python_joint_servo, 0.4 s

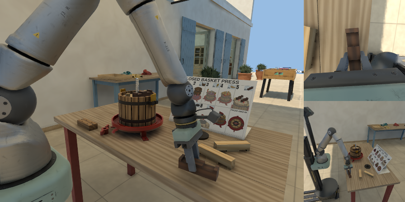R joints 24 31 -9 122 -22 18 71, 408 -281 57, 3 -25 -97, -99 -14 0, 29. Torso joints 462. Base. Camera -27 -483 361, 74 63 -23, 65 -76 1
arm.servo_j([0.425, 0.549, -0.154, 2.133, -0.391, 0.322, 1.248])
arm.gripper.move(0.029)
torso.move(0.462)
base.move(0.000, 0.000, 0.000)

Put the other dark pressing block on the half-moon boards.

arm.servo_j([0.355, 0.460, -0.120, 2.176, -0.407, 0.362, 1.217])
arm.gripper.move(0.019)
